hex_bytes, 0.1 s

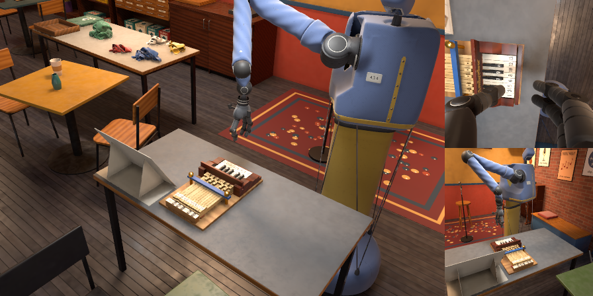R 115 1063 1750, -4 100 -6, 63 7 78, 53, tips 0 -39 177, 15 37 178, -15 37 178. Base. Camera 1293, 1 55 84, 100 -2 0

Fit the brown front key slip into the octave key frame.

80780C7837C67FA8009AD800800800800800800800800800800800800
